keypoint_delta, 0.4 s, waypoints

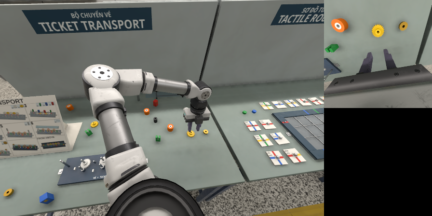R 162 544 374, 2 99 -14, 99 0 12, 33. Base. Camera 1470, 0 72 69, 100 0 0

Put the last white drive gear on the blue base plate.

R508510643499502522499501523 B500500500
